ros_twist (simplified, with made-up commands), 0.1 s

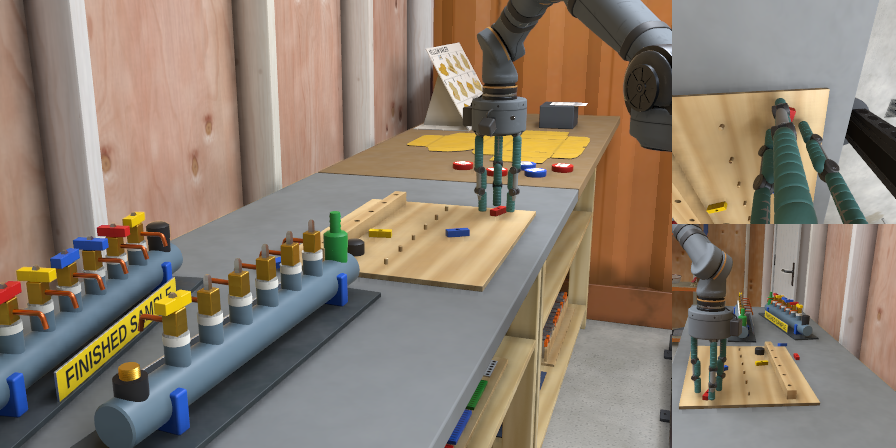R 486 -424 32, -1 0 -100, -75 -66 0, 44. Base. Camera 176 1028 397, 39 -88 -27, -92 -40 -2

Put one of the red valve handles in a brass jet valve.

twist: {linear: {x: 0.002, y: 0.001, z: -0.009}, angular: {x: 0.00, y: 0.00, z: 0.00}}
gripper: {position: 0.044}
cmd_vel: {linear: {x: 0.000, y: 0.000}, angular: {z: 0.00}}
